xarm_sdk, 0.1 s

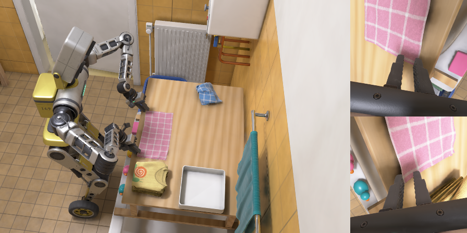R 379 -159 854, 57 -5 -82, 82 -7 57, 18. L 405 142 853, 57 -5 -82, -81 7 -58, 18. Base. Camera 545 -1208 2484, 2 62 -78, 100 2 4
right.set_servo_cartesian([378.8, -158.6, 853.6, 145.2, 0.0, 85.0])
right.set_gripper_position(139)
left.set_servo_cartesian([405.3, 142.3, 853.1, -144.8, -0.1, -95.2])
left.set_gripper_position(139)
base.move(0.0, 0.0, 0.0)

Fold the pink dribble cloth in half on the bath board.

right.set_servo_cartesian([367.1, -157.1, 874.6, 146.2, 0.1, 85.0])
left.set_servo_cartesian([394.0, 142.7, 873.9, -146.3, 0.2, -95.2])
